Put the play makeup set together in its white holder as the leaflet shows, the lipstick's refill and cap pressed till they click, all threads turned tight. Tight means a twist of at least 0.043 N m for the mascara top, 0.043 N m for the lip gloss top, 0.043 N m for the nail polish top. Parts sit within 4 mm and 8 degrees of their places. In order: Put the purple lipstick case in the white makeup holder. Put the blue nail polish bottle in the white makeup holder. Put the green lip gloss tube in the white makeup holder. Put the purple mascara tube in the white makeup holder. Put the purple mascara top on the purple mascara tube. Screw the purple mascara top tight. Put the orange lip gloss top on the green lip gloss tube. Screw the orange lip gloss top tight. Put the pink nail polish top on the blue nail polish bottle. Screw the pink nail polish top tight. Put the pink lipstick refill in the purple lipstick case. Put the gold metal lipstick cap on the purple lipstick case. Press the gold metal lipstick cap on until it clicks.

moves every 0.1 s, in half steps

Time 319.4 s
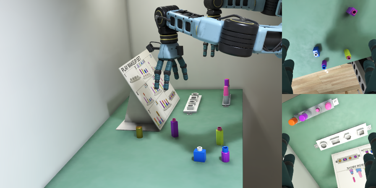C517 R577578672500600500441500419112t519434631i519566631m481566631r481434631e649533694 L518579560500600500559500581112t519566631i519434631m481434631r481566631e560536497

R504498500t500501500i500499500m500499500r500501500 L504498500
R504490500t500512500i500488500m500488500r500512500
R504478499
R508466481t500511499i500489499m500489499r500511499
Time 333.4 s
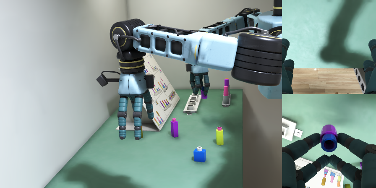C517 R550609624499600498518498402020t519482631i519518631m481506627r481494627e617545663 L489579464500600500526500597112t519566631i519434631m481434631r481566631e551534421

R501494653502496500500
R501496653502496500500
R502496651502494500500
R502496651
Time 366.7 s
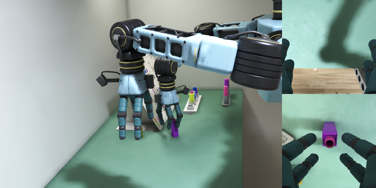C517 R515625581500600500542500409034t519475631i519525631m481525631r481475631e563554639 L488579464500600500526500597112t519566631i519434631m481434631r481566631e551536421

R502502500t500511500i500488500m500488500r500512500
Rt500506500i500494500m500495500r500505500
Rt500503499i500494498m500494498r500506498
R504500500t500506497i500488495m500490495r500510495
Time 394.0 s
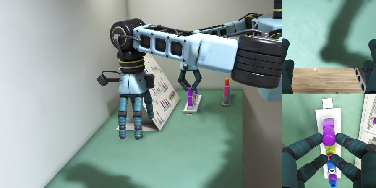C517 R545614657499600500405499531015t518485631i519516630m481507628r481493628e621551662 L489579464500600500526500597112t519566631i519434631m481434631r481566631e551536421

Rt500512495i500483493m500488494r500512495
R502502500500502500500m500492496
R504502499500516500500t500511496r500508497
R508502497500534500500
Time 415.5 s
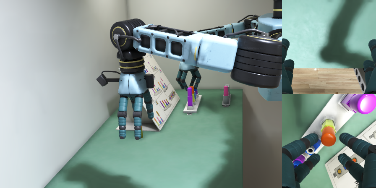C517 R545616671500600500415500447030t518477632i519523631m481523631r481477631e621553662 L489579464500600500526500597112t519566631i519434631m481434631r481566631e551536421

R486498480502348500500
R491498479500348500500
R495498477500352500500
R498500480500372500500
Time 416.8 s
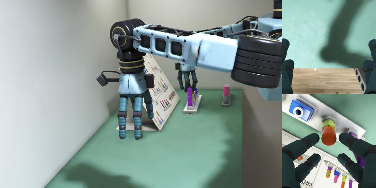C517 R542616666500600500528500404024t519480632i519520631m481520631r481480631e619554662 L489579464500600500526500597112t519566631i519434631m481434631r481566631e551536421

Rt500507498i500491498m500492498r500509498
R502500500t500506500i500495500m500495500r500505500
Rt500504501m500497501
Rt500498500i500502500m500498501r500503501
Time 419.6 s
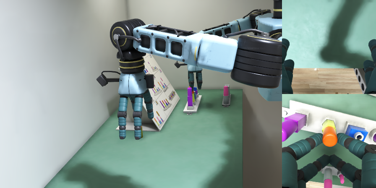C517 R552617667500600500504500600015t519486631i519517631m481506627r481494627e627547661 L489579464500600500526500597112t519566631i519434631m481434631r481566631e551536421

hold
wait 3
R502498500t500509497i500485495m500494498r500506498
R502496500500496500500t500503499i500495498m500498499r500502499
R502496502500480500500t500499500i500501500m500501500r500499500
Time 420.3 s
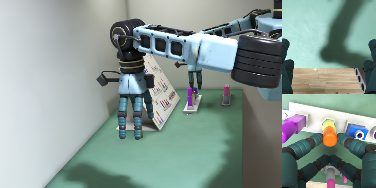C517 R552617667500600500507500600016t519485631i519518631m481507628r481494628e627547661 L489579464500600500526500597112t519566631i519434631m481434631r481566631e551536421

R501496506500460500500t500497500i500503500m500503500r500497500
R501498510500434500500t500495500i500504500m500505500r500495500
R498498514500414500500t500492500i500507500m500511502r500489502
R496498514500402502500t500494500i500503500m500511503r500488503
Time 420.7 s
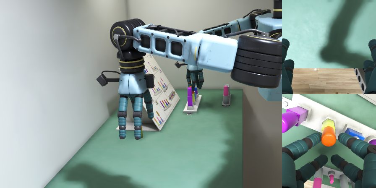C517 R552617668500600500477500597026t519480631i519522631m481512628r481489628e627547661 L489579464500600500526500597112t519566631i519434631m481434631r481566631e551536421

R494498513500400502500t500497500m500510502r500490502
R493498511500410500500i500499500m500506502r500493502
R495498509500428500500m500504501r500496501
R497498506500454500500
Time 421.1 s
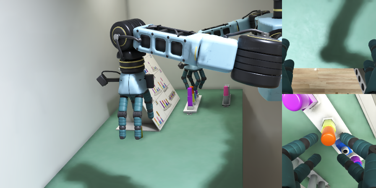C517 R550616670500600500433500574030t519477631i519523631m481521631r481479631e626548662 L489579464500600500526500597112t519566631i519434631m481434631r481566631e551536421

R500498502
Rm500501500r500499500
hold
hold
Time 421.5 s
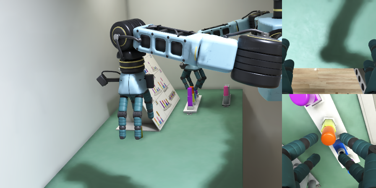C517 R550616670500600500426500567030t519477631i519523631m481523631r481477631e626548662 L489579464500600500526500597112t519566631i519434631m481434631r481566631e551536421

hold
Rt500512500i500488500m500488500r500512500
R502500498500498500500
Rt500502499i500496499m500497499r500503499
Rt500503498i500492496m500494497r500506497
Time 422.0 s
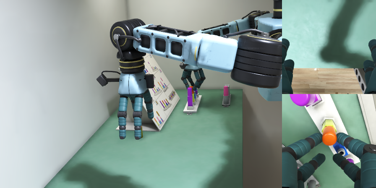C517 R550616670500600500425500567018t519484632i519518632m481514631r481486631e626548662 L489579464500600500526500597112t519566631i519434631m481434631r481566631e551536421

Rt500508496i500485493m500489494r500511494
R502500500t500511496i500483493m500486494r500515494
R502502500t500511496
R504502499502502500500t500512496i500483493m500493497
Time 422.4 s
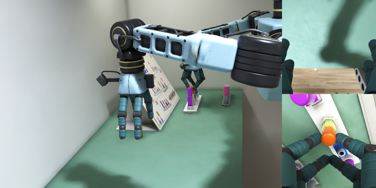C517 R550617670500600500425500566016t519484630i519516630m481506627r481494627e626549662 L489579464500600500526500597112t519566631i519434631m481434631r481566631e551536421

R504502497502516500500
R507502495500534500500
R507502491500560500500
R509502489500586500500
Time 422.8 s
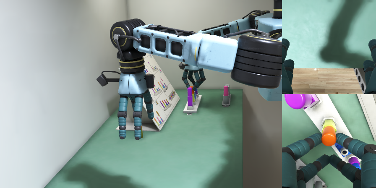C517 R551617670500600500436500577015t519484630i519516630m481506627r481494627e626548662 L489579464500600500526500597112t519566631i519434631m481434631r481566631e551536421

R510502483500610500500
R508502481500624500500
R504502480500620500500
R502500482500606500500
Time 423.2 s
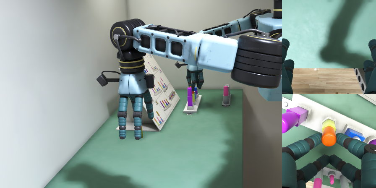C517 R552617667500600500492500600015t518484630i519516630m481506627r481494627e627547661 L489579464500600500526500597112t519566631i519434631m481434631r481566631e551536421

R502500486500582500500
R501500490500562500500
R501502494500538500500
R502500496
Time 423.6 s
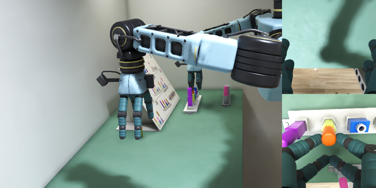C517 R552617665500600501530500595015t518485630i519516630m481506627r481494627e627547661 L489579464500600500526500597112t519566631i519434631m481434631r481566631e551536421

hold
hold
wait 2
Rt501505498i500491497m500496498r500504498
R500496500t500499500i500499500m500499500r500500499
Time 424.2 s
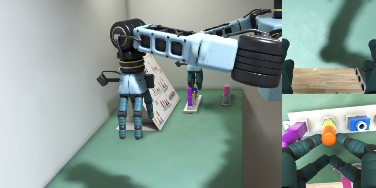C517 R552617665500600501533500594016t518484630i519516631m481507627r481494627e627547661 L489579464500600500526500597112t519566631i519434631m481434631r481566631e551536421

R500488500500498500500t500498500i500502500m500502500r500498500
R504476500500490500500t500496500i500504500m500504500r500496500
R522462505500462500500t500494500i500507499m500510501r500490501
R543454509500430500500t501494501i500506500m500512503r500488503
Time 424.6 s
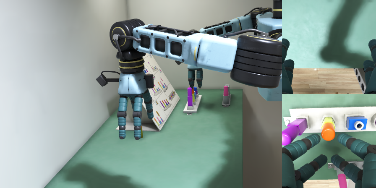C517 R553613666500600501523499597026t518479630i519521630m481513628r481487628e628545661 L488579464500600500526500597112t519566631i519434631m481434631r481566631e551536421

R571460515500398500500t501497500i500503500m500511503r500489503
R591472517500378498500t501499500m500508502r500492502
R603482517498366498500m500505501r500495501
R605486515498360498500m500503501
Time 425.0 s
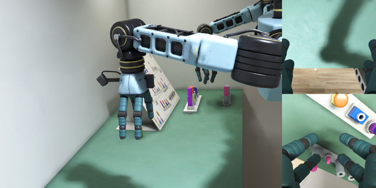C517 R565609668500600501468499595030t519477631i519523631m481522630r481479630e638533657 L489578464500600500526500597112t519566631i519434631m481434631r481566631e551536421

R603488513498358498500
R599492510498358500500e567456450
R590508507498356500500
R578528506500364500500
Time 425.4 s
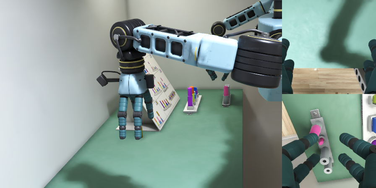C517 R582608670499600500407499536030t519477631i519523631m481523631r481477631e648524649 L489579464500600500526500597112t519566631i519434631m481434631r481566631e550536421

R552546502500396498500
R528556499500436498500
R512550499
R504538499
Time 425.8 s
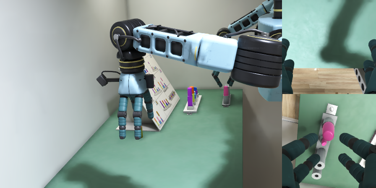C517 R587616670500600500400500500030t519477631i519523631m481523631r481477631e650524648 L488579464500600500526500597112t519566631i519434631m481434631r481566631e550536421

R504522499
hold
hold
hold
R500500500
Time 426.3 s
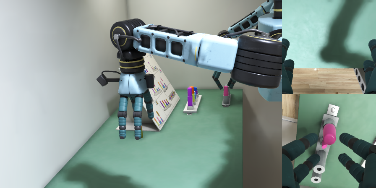C517 R587619670500600500400500499030t519477631i519523631m481523631r481477631e649525648 L489578464500600500526500597112t519566631i519434631m481434631r481566631e550536421

hold
Rt500505500i500495500m500494500r500505500
R502500500t500511500i500489500m500488500r500511500
R500502500t500511500i500489500
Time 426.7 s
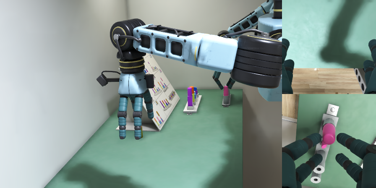C517 R587619670500600500400500499017t519484631i519517631m481516631r481484631e649525649 L489579464500600500526500597112t519566631i519434631m481434631r481566631e550536421

Rt500502499i500497499m500496498r500503499
R500502500t500504498i500492497m500492497r500507497
Rt500508496i500485493m500487494r500512494
Rt500510496i500484493m500486494r500514494
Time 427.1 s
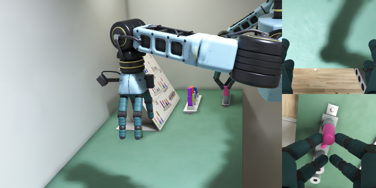C517 R586619670500600500400500499014t519485630i519515630m481508628r481491628e649525649 L489579464500600500526500597112t519566631i519434631m481434631r481566631e550536421

Rt500511496i500484494
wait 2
R502498500
R502490500
R502478500
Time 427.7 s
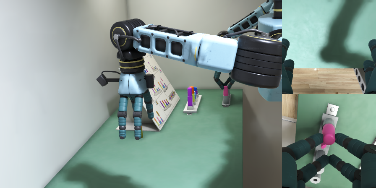C517 R587619670500600500400500499013t519486630i519515630m481506627r481494627e649525649 L489579464500600500526500597112t519566631i519434631m481434631r481566631e550536421

R502456498
R500438498500494502500
R490420501500464500500
R475414503500428500500
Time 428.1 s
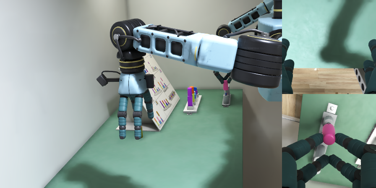C517 R586610670500600500400500494013t519486630i519515630m481506627r481494627e652523646 L489579464500600500526500597112t519566631i519434631m481434631r481566631e550536421

R448424512500396500500
R423446517498378500500
R405470523498368500500
R396488524500366500500
